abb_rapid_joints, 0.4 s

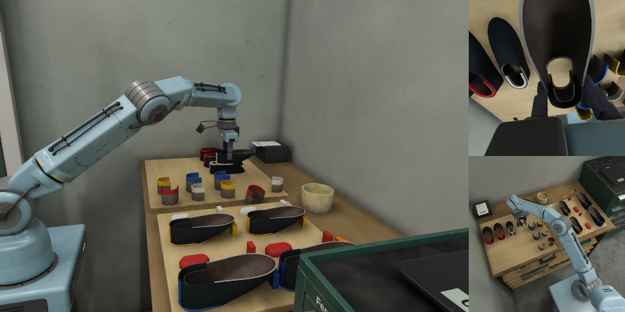R joints -6 51 40 55 -61 100 8, 658 239 109, 0 -1 -100, -2 -100 1, 46. Torso joints 344. Camera 357 -820 416, 29 92 -28, 96 -29 3
MoveAbsJ [-5.8,50.8,39.5,55.0,-61.0,100.2,7.8], vmax, fine, tool0;
g_MoveTo 46.0;
Set_torso [343.8];

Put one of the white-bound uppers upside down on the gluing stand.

MoveAbsJ [6.8,45.9,42.5,67.0,-58.1,93.4,5.5], vmax, fine, tool0;
g_MoveTo 42.4;
